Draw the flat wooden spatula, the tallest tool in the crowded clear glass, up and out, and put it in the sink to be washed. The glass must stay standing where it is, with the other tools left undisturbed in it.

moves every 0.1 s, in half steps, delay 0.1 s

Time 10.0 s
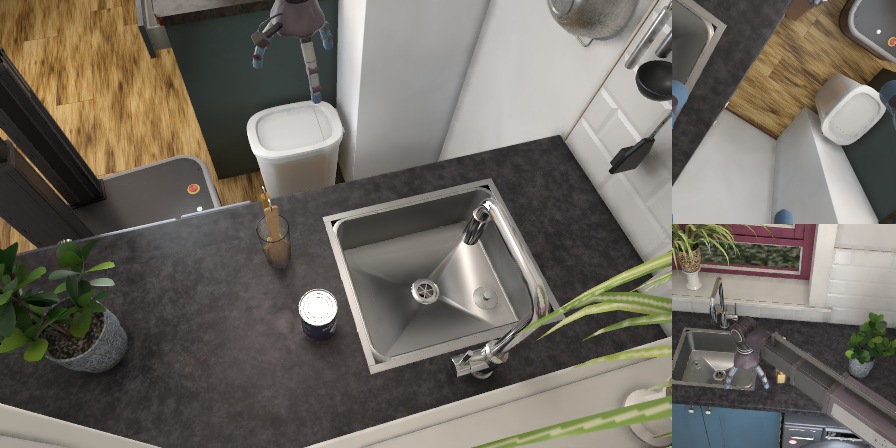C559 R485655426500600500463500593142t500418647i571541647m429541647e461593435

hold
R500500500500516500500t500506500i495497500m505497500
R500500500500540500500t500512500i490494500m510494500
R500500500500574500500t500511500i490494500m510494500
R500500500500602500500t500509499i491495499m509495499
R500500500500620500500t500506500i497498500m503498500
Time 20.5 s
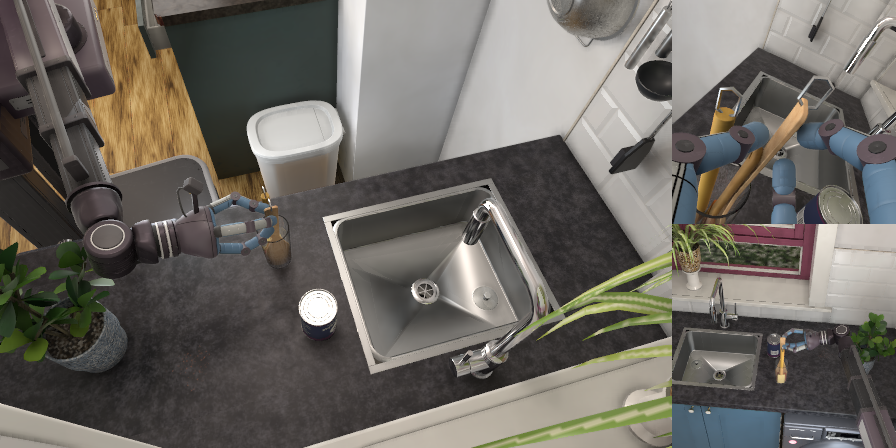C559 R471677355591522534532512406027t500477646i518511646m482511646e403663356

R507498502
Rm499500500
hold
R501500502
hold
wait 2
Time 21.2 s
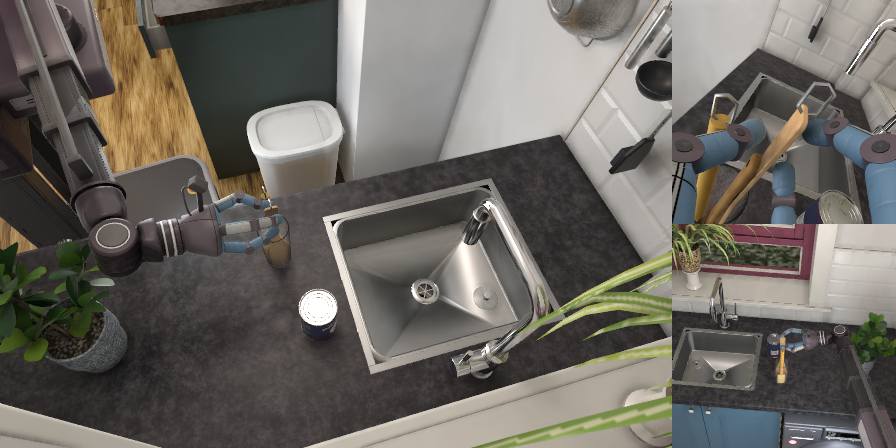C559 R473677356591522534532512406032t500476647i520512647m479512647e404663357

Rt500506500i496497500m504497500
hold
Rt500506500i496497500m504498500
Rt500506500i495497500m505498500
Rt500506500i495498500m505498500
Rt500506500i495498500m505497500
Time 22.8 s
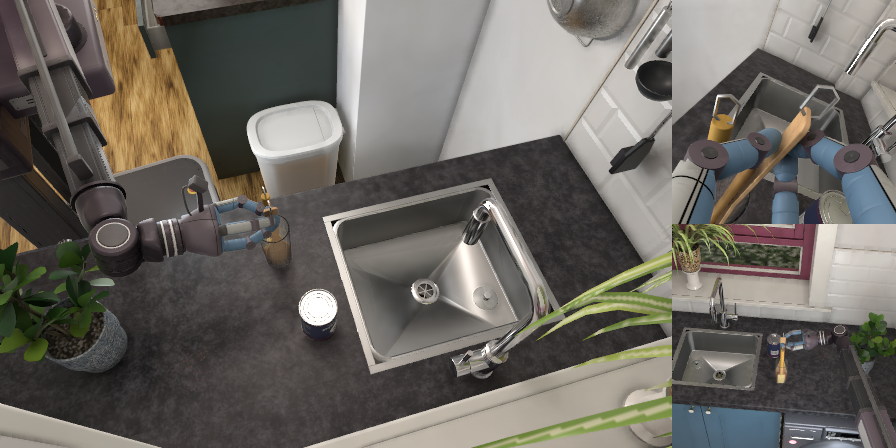C559 R473677356591522534532512406000t500490647i505505646m495505645e404663357

hold
R500496500i473482475
R500488500e501486498
R500472500e501472498
R500458500e499458498
R500442500e499450498
R500432500e499446498
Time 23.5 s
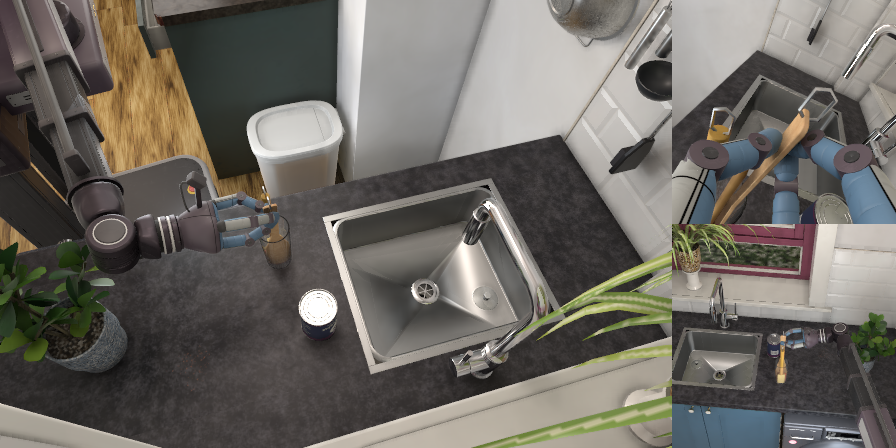C559 R473673356591522534532512406000t500491647i505505646m495505645e404659357

R500436500e499446498
R500438500e499446498
R500440500e499446498
R500442500e499446498
R500442500t500526483e499446498
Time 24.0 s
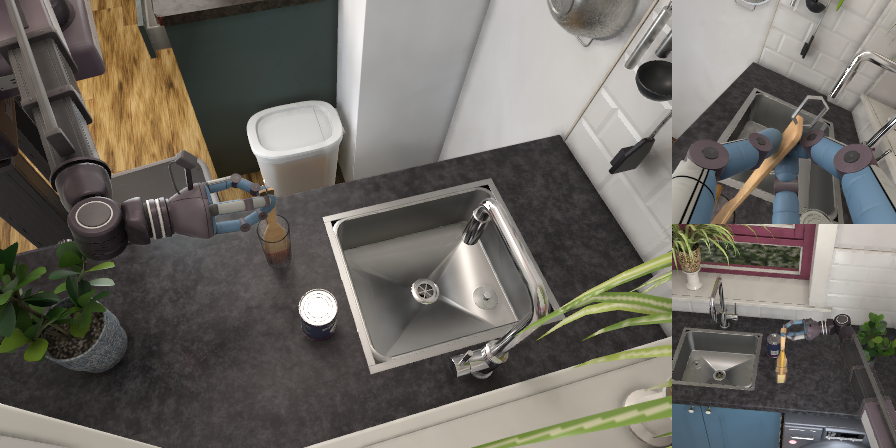C559 R473659356592521534532512406000t500491647i505505646m495505645e404647357

R500440500e499446498
R500440500e500446500
R500442500e500446500
R500446500e502446499
R500454500e502446499
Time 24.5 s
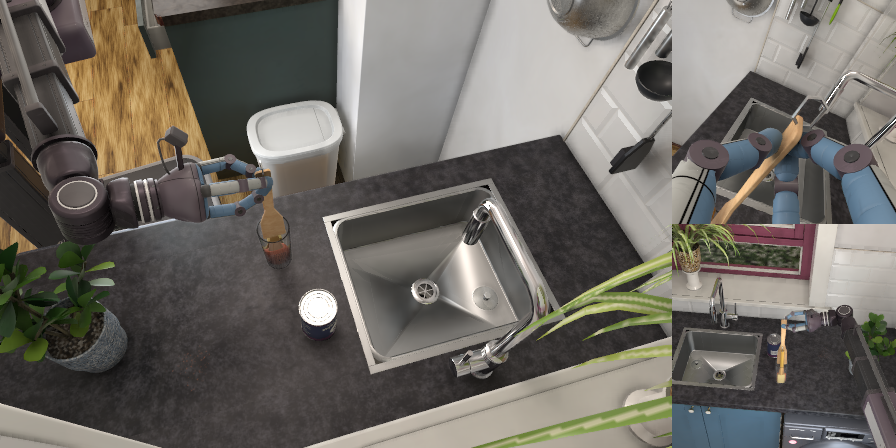C559 R473647355592521534532512406000t500491647i505505646m495505645e404634356

R500468500e502462499
hold
hold
hold
R513494500499496496500
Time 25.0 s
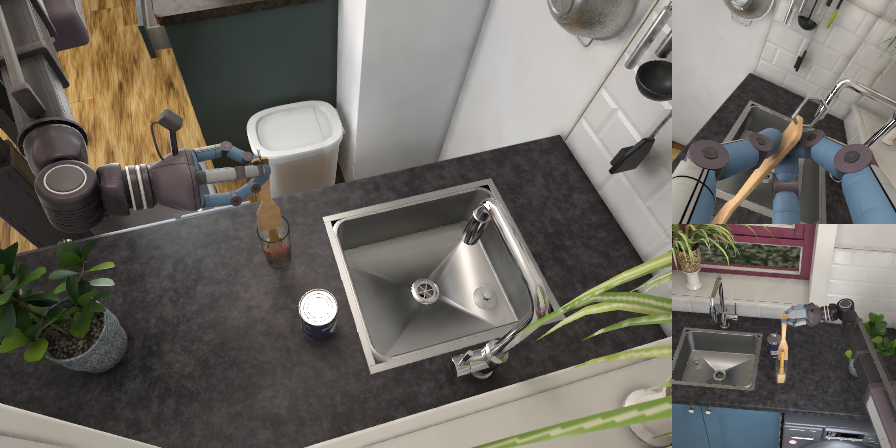C559 R473641355591522534532512406000t500491647i505505646m495505645e404627357

R525486501495492491500
R545484503488486487500
R561486509481480485500
R572494518473476487500
R577506529469472488500
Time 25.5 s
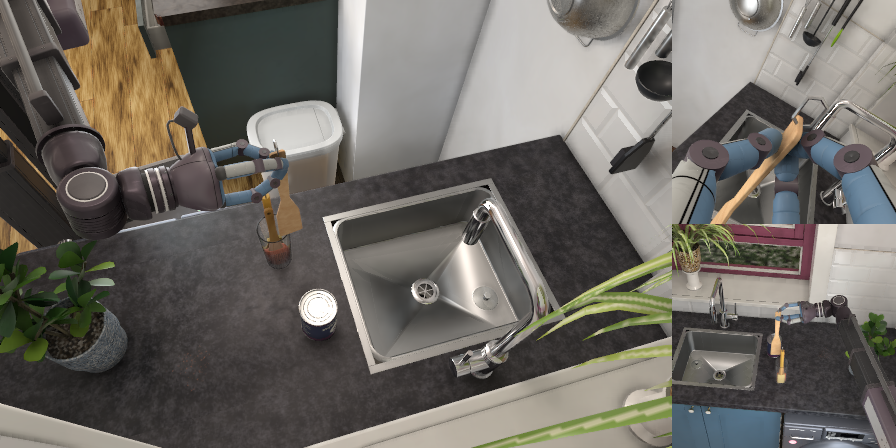C559 R481638357589518541541501409000t500491647i505505646m495505645e411627354

R576518538467470493500
R573528543465470496500
R570534546464472498500
R568538547465472500500
R565542550465472502500
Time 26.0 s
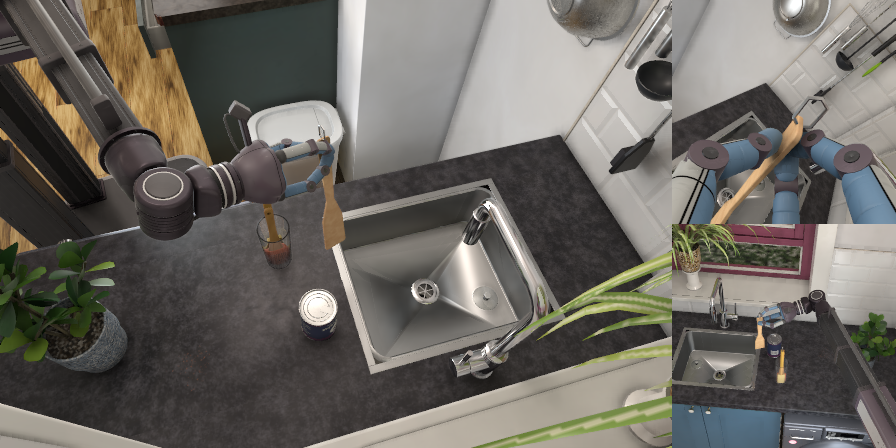C559 R497643366580527554560476423000t500491647i505505646m495505645e431627352

R562544548463470503500
R560546547463470503500
R560548547464470504500
R558548548464472504500
R557548546464472504500
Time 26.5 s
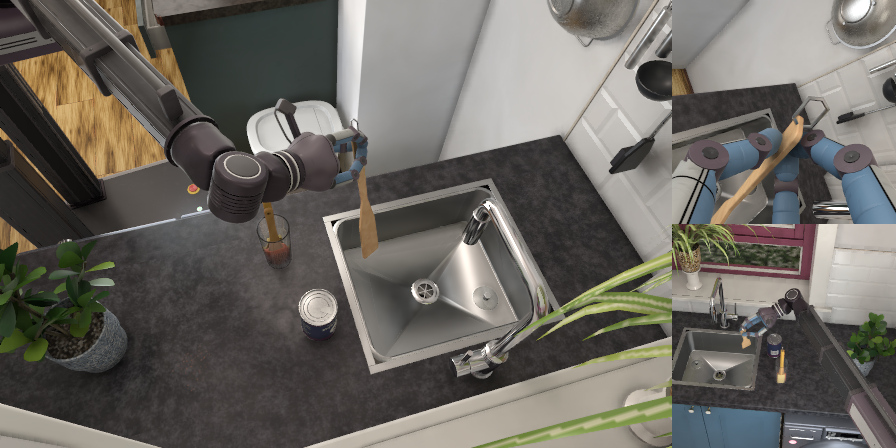C559 R511654377566544561575460448000t500491647i505505646m495505645e451627357

R557548546466472504500
R557548544466470504500
R558546539464470504500
R559546537463470503500
R558544535465472502500
